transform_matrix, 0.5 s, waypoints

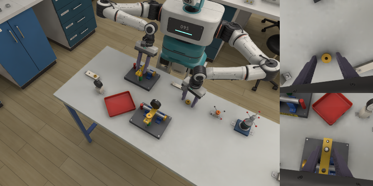R 369 -161 107, 38 -4 -93, -9 -100 1, 39. L 394 173 15, 0 0 -100, -35 -94 0, 61. Base. Camera 1066 189 959, -51 -26 -82, -46 89 0
right matrix: 0.922 -0.095 0.376 0.369 -0.085 -0.995 -0.043 -0.161 0.379 0.008 -0.925 0.107; gripper: 0.039
left matrix: 0.937 -0.350 0.001 0.394 -0.350 -0.937 0.003 0.173 0.000 -0.003 -1.000 0.015; gripper: 0.061
base: 0.000 0.000 0.000

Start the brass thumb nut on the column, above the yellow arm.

right matrix: 0.922 -0.094 0.377 0.369 -0.084 -0.995 -0.043 -0.161 0.379 0.008 -0.925 0.107
left gripper: 0.000
